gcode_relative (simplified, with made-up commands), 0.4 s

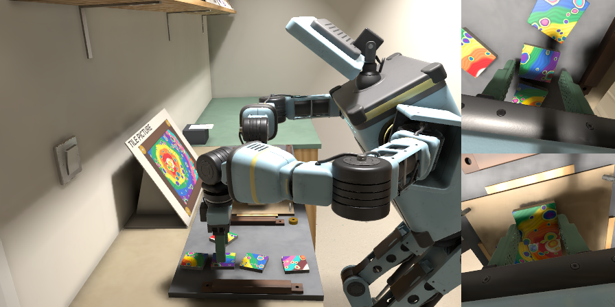R 452 95 58, 0 0 -100, 100 1 0, 54. L 526 372 57, 0 0 -100, -3 100 0, 63. Base. Camera 410 1130 558, 11 -94 -33, -99 -9 -5

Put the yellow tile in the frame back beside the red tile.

T1 G91 G1 X0.0 Y-1.5 Z-5.6 A0.0 B0.0 C0.0 S43.9
T2 G91 G1 X0.0 Y0.2 Z-12.8
